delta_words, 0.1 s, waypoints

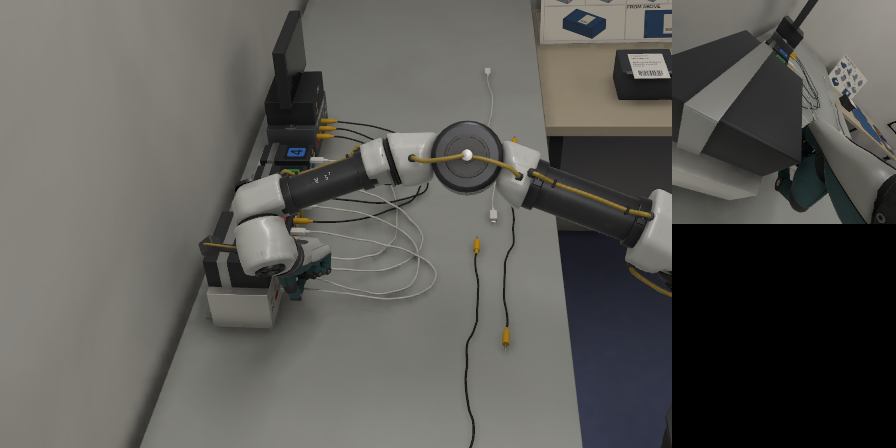R -130 925 1013, 8 100 5, 29 -7 95, 0, tips 16 38 107, 19 52 108, 7 45 62, -10 44 56, -22 42 50. Base. Camera 1815, -5 62 79, 100 8 0

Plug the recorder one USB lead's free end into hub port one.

R left 2 tipaway 0 open 1t503515491i503486490m500499501r500500500l501500500 B501501500
